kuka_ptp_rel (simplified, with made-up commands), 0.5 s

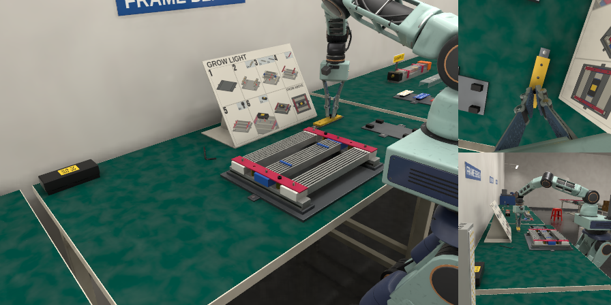R joints 6 69 -49 69 52 65 2, 562 -316 841, 0 2 -100, 87 50 1, 8. Torso joints 372. Base. Camera -203 784 1302, 71 -56 -43, -64 -77 -5

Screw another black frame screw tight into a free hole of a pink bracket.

PTP_REL {A1 -6.03, A2 -10.44, A3 -1.49, A4 7.78, A5 -5.81, A6 2.02, A7 -14.56}
GRIP(0.0)
